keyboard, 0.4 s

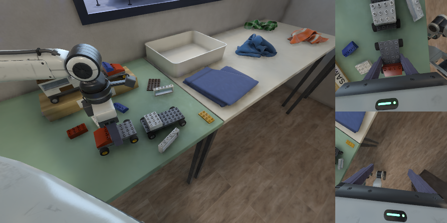R 442 156 206, 0 100 0, 90 0 -44, 128. L -175 415 290, 0 100 0, 46 0 -89, 62. Base. Head 24 46. Camera 464, 0 73 69, 100 0 0

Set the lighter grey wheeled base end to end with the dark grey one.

L> f6 x11
